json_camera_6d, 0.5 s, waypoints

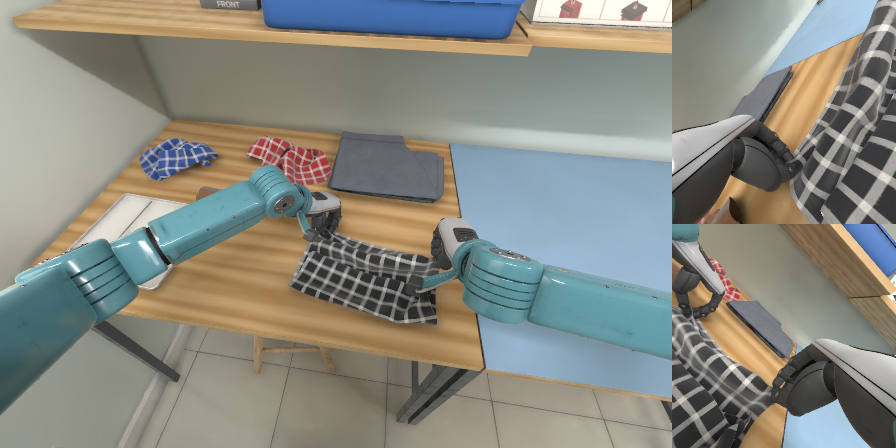R 190 59 555, 4 45 89, 15 -88 44, 0, tips 16 41 122, 22 56 125, 4 55 124. L -23 16 703, 1 64 77, -65 59 -48, 0, tips 16 -43 122, 21 -57 124, 4 -57 124. Base. Head 9 49. Camera 1332, 0 -66 -75
{"right": {"position": [0.190, 0.059, 0.555], "rotation": [-0.988, -0.116, 0.101, 0.148, -0.884, 0.443], "gripper": 0.000, "thumb": [0.016, 0.041, 0.122], "index": [0.022, 0.056, 0.125], "middle": [0.004, 0.055, 0.124]}, "left": {"position": [-0.023, 0.016, 0.703], "rotation": [0.756, 0.496, -0.426, -0.654, 0.586, -0.479], "gripper": 0.000, "thumb": [0.016, -0.043, 0.122], "index": [0.021, -0.057, 0.124], "middle": [0.004, -0.057, 0.124]}, "base": [0.000, 0.000, 0.000], "head": [0.151, 0.851]}

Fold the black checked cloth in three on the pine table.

{"right": {"position": [0.190, 0.059, 0.555], "rotation": [-0.988, -0.115, 0.101, 0.148, -0.884, 0.444], "gripper": 0.000, "thumb": [0.017, 0.054, 0.117], "index": [0.021, 0.045, 0.120], "middle": [0.005, 0.052, 0.123]}, "left": {"position": [-0.026, 0.022, 0.704], "rotation": [0.756, 0.497, -0.426, -0.654, 0.579, -0.487], "gripper": 0.000, "thumb": [0.017, -0.051, 0.118], "index": [0.020, -0.049, 0.121], "middle": [0.004, -0.055, 0.122]}, "base": [0.000, 0.000, 0.000], "head": [0.152, 0.851]}
